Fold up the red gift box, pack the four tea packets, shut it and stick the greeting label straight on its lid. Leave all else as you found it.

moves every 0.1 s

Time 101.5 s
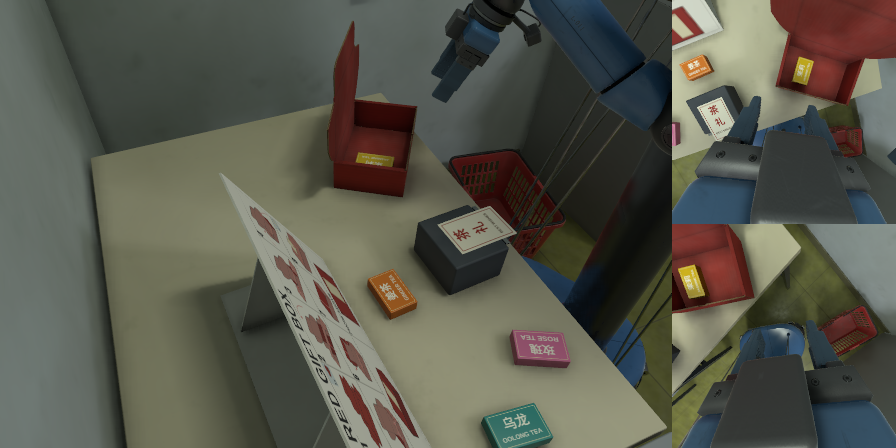C546 R574638521467594507521500598061e671598507 L548625449459591505513500599063e624604395

L494520468498513498500
L490526459498517497507
L487529455498519497500
L486531455497519497506
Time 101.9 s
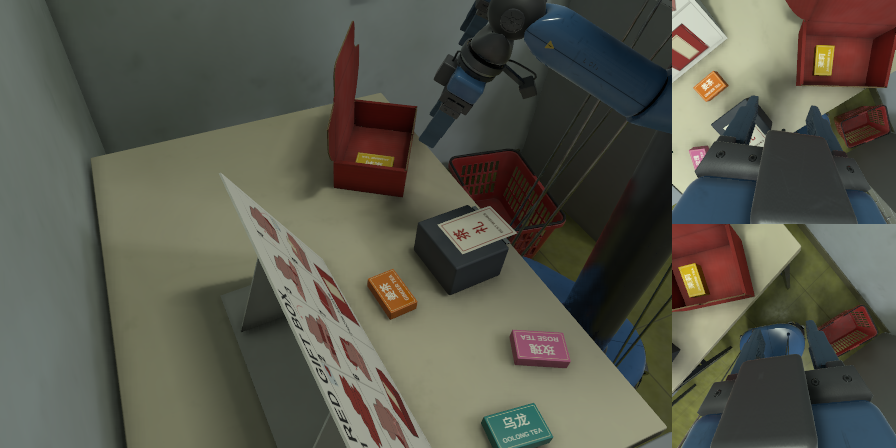C546 R575637521467594507521500598061e671598507 L544636431465593513538502592073e636602397

L486531455497519496500
L486531454497519496500
L487530453497519497500
L488530453497519497505
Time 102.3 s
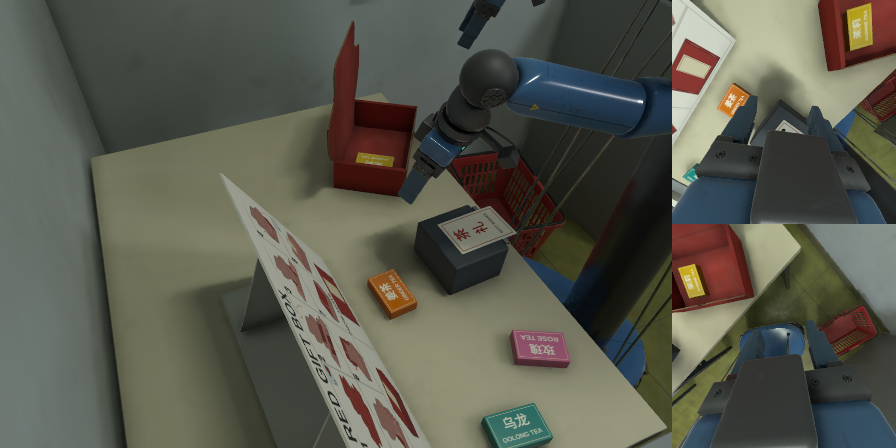C546 R574637521467594507521500598061e671598507 L538650411475595518563502577078e633604407

L488530453497519497500
L487530453497520496503
L486530453497520496500
L487529455497518497500
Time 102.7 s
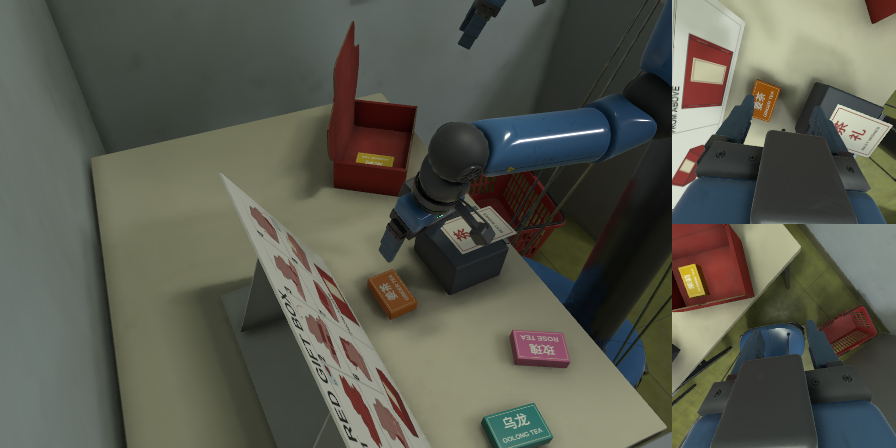C546 R574637521467594507521500598061e671598507 L532664391485597521583501555081e618606408

L490523464497514497500
L493515475497510498500
L497507487498506499500
hold
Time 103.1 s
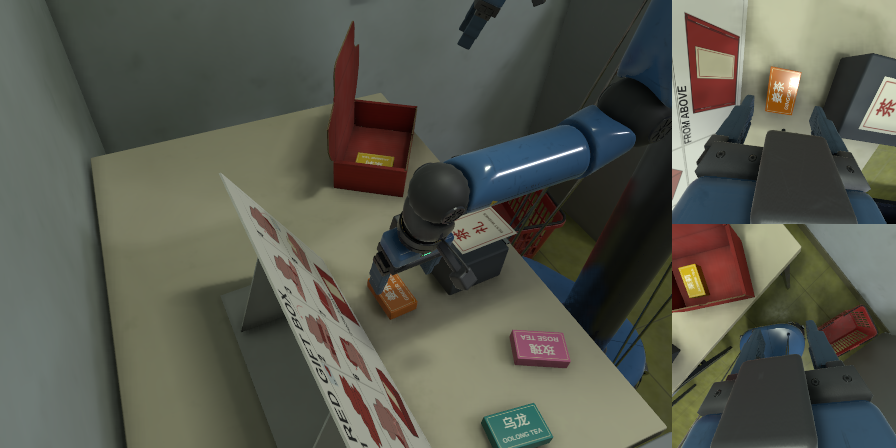C546 R574637521467594507521500598061e671598507 L530669382490597521590500544081e608606404

L500499500
hold
L499501500
L498511501
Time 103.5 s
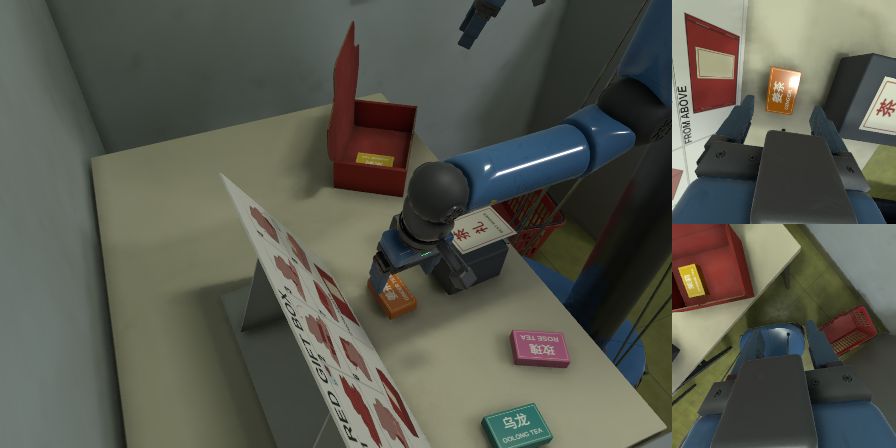C546 R574637521467594507521500598061e671598507 L529670382490597520590500544081e608605404

L496522503500500500497
L496529505
L496529506
L497522505
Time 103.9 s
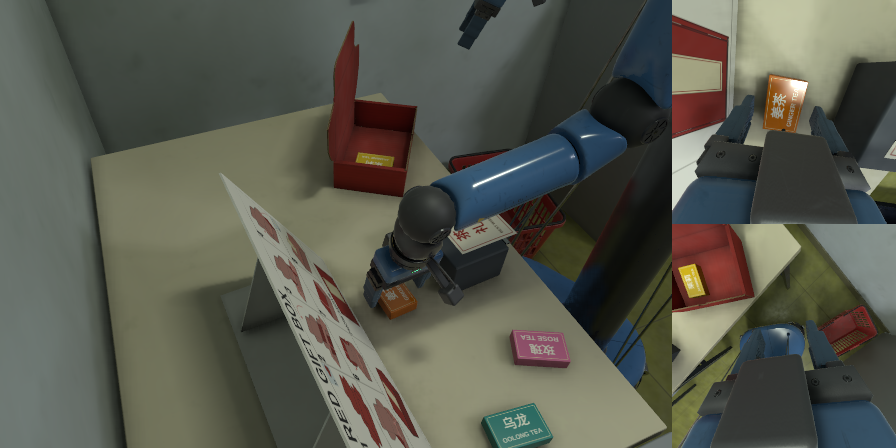C546 R574637521467594507521500598061e671598507 L528681384491597520590500544081e605605403

L499514503
L500506501500500500497
hold
hold
